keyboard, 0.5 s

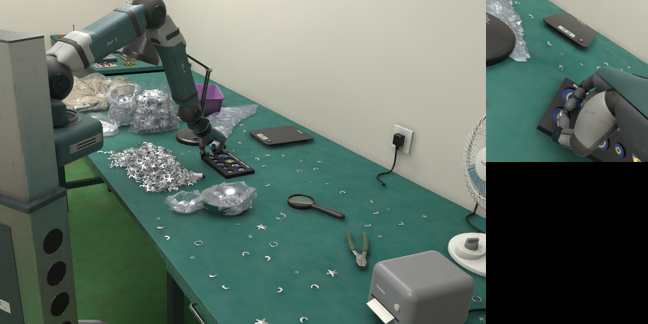R -80 700 1710, -12 97 21, 88 0 48, 5, tips 18 32 107, 18 59 108, 7 45 65. Base. Camera 715, 2 39 92, 100 -5 0

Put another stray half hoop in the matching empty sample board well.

> f3 thumb 0 -3 1 index 0 5 2
